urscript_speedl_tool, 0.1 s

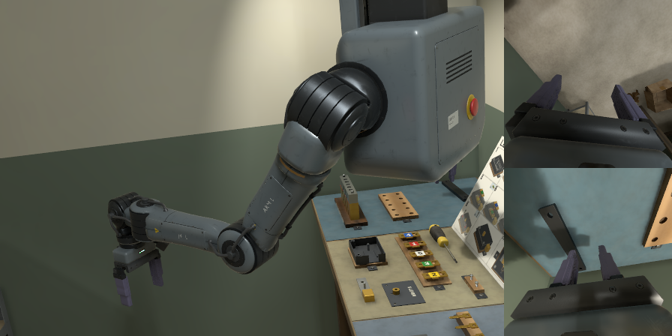R 556 714 1960, 0 96 28, -100 0 0, 40. L -349 683 1332, 0 100 0, -59 0 -81, 94. Camera 777, -4 29 96, 99 12 0

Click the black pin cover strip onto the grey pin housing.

speedl(in_tool([-0.018, -0.124, 0.069, -0.08, -0.07, -0.22]), a=5) # right
rq_move(147) # right
speedl(in_tool([0.000, -0.001, 0.000, 0.00, 0.00, 0.00]), a=5) # left
rq_move(0) # left
